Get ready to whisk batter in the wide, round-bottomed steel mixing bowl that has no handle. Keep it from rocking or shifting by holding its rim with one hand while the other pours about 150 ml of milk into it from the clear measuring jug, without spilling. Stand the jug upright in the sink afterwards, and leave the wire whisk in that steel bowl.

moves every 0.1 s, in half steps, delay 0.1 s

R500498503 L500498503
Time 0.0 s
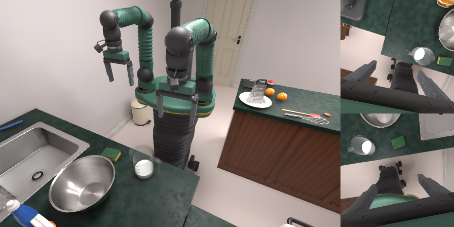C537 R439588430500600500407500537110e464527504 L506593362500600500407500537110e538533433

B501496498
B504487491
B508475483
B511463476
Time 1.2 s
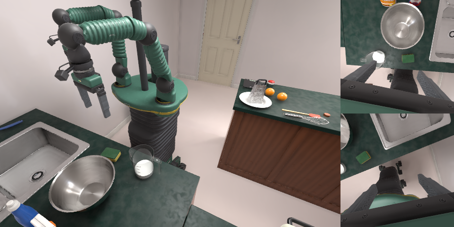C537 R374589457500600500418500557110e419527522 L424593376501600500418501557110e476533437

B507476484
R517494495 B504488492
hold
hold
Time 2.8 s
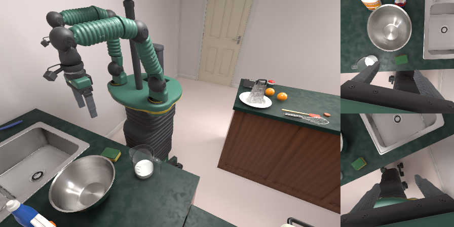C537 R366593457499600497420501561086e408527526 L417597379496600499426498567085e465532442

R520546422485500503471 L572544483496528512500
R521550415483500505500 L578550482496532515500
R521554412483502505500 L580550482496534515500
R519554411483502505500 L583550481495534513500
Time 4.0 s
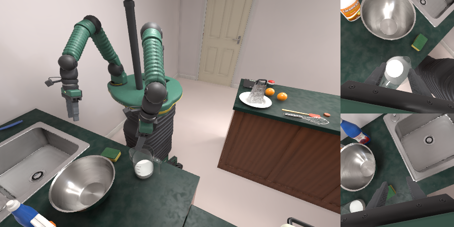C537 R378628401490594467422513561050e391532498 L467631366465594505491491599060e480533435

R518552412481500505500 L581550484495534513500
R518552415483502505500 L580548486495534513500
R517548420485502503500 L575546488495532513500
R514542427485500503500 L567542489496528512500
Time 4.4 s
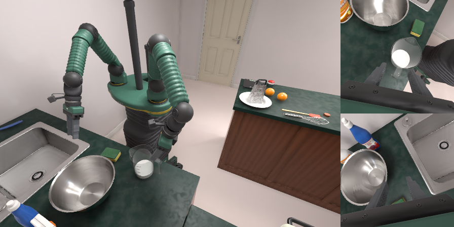C537 R382640382487590457422517560050e390540482 L485642362457590512516495599060e488541420

R510532442486500505500 L555534492495522509500
R509524456489500504500 L544524496495518506500
R505516471492500501500 L528514499496512505500
R501508483494500501500 L516506502498508503500
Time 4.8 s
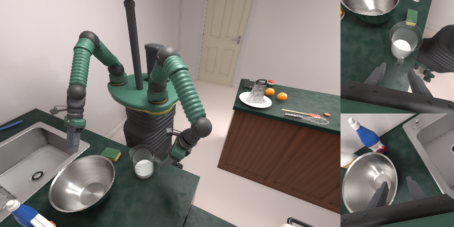C537 R385647370485586451421520559050e393547472 L496650360453587517532499595060e498550411

L506500502
R499498502 L500498503
hold
hold
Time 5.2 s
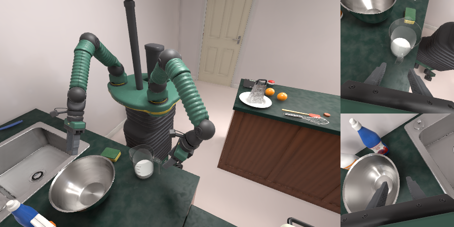C537 R385648368485585449421520558050e394549470 L498651359453586517534500594060e499552409

hold
hold
R499496504 L499494504
R498494506 L498492506
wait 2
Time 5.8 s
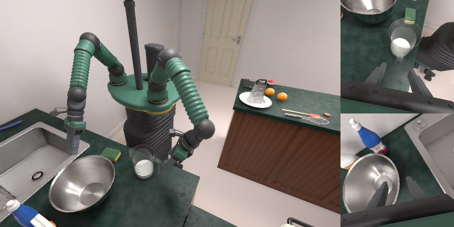C537 R385648368485585449421520558050e394548470 L497650360453586517534500594060e499552410

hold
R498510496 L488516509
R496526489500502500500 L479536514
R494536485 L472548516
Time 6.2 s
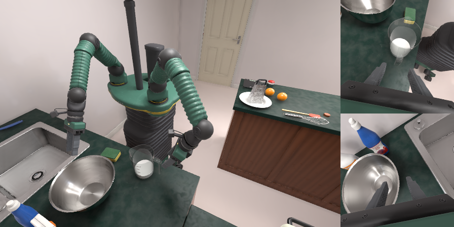C537 R385650367485585450421520558050e394549469 L496653361453586517534500594060e499552409

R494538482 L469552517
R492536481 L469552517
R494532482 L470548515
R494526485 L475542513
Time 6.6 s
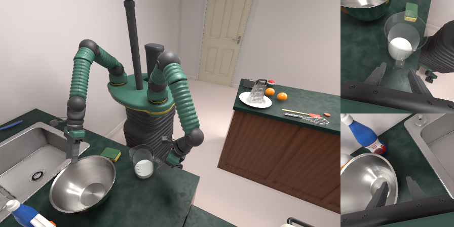C537 R383658363484585450422520559050e394555463 L490665363453586517534500594060e498554407

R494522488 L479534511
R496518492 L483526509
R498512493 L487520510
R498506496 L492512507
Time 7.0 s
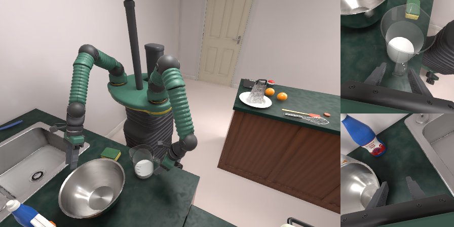C537 R382664360484585450422520559050e394560460 L485672365453586517534500594060e498556405

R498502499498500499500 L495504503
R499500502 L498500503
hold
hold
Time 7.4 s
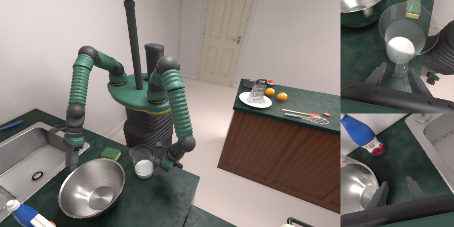C537 R382665359485585449422521559050e393562459 L484674366453586517534500594060e497557404

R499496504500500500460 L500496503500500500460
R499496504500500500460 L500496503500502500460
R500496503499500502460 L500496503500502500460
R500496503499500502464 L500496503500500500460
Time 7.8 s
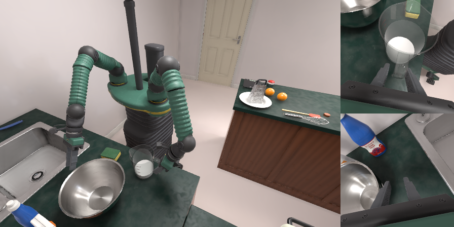C537 R382665359485585449422521559029e393562459 L484674366453586518535500594036e497557404

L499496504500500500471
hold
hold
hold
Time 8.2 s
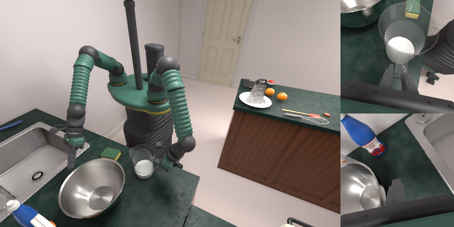C537 R382665359484585449422521559000e394562459 L484674366453586518535500594022e497557404

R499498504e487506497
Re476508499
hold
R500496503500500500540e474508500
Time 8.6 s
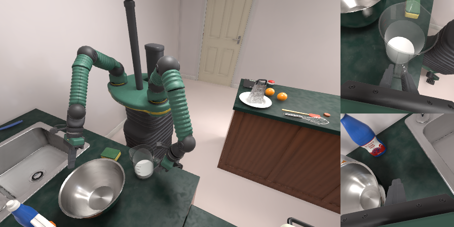C537 R382665359484585449422521559000e391562459 L484674366453586518535500594022e497557404

R503484510500500500540e475498506
R504464521498500499540
R513452528498500499537
R523448528
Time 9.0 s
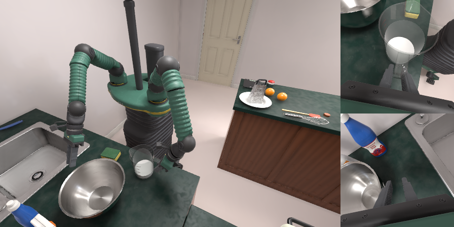C537 R383660361484584449422521559035e388560461 L484674366453586518535500594022e497557404

R535458517
R543476503
R547498489
R540516478501500498500 L499496502500500500500
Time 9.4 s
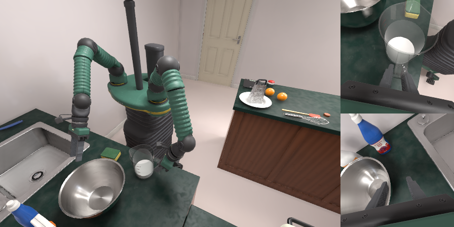C537 R391654363484584449422521559050e392554465 L484674366453586518535500594022e497557404

R527528473
R510534475e497544468
R498532480
R493526487
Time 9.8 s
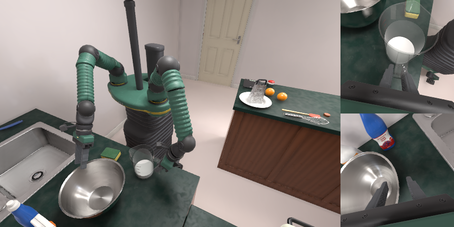C537 R395661357485585450422521559050e394561459 L484674366453586518535500594022e497557404

R496518492
R498508496
R498502499
hold
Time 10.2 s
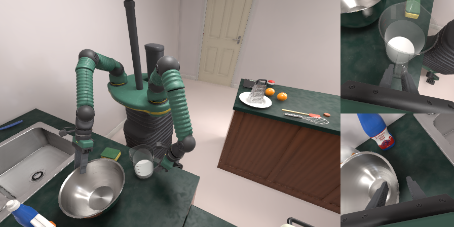C537 R395665355485585449422521559050e393565456 L484674366453586518535500594022e497557404

hold
R499496504500500500460
R500496503500500500460
R500496503500500500460
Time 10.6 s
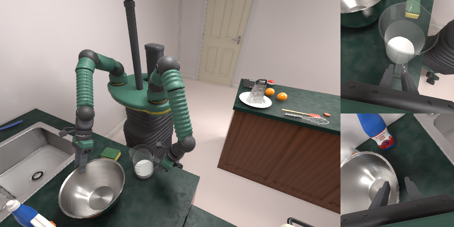C537 R395665355485585449422521559033e393566456 L484674366453586518535500594022e497557404

hold
hold
hold
hold
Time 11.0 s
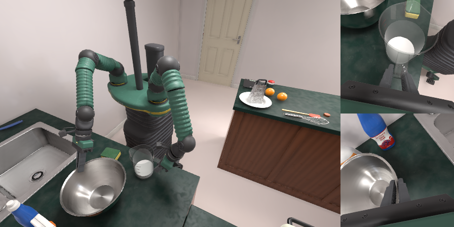C537 R395665355485585449422522559009e393566456 L484674366453586518535500594022e497557404

hold
L500476500e488494503
L500456497500500497500e484482510
L495436493500500497500e485474519
L496424489498500496500e486472522
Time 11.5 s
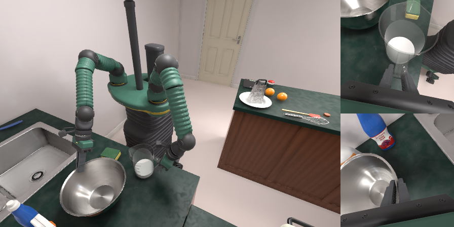C537 R395665355485585449422522559009e393566456 L484670365454587517535500594022e495555406

L496412482498500496500e482472524
L494404475497500495500
L492404468495500491500
L488406460495502486500
